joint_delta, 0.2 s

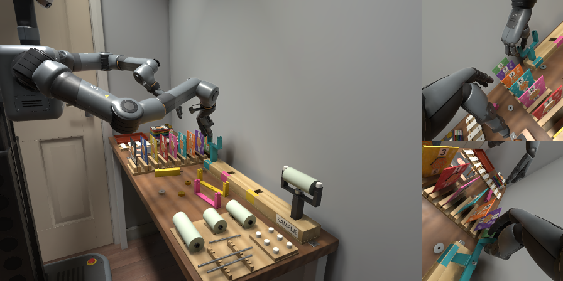R joints 49 34 -31 77 73 -74 -65, 690 -133 151, 31 -7 -95, 0 100 -7, 20, tips 17 29 124, 25 65 125, 6 65 125, -13 40 67. L joints 77 58 -72 105 -122 68 -116, 558 47 206, 0 0 -100, -99 12 0, 96, tips 17 13 122, 29 -106 123, 6 -107 125, -18 -107 121. Torso joints 691. Base. Camera 201 -1204 476, 41 87 -29, 91 -42 2

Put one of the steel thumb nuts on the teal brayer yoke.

R503502502503502495504501t500500500i500500500m500500500r500500500
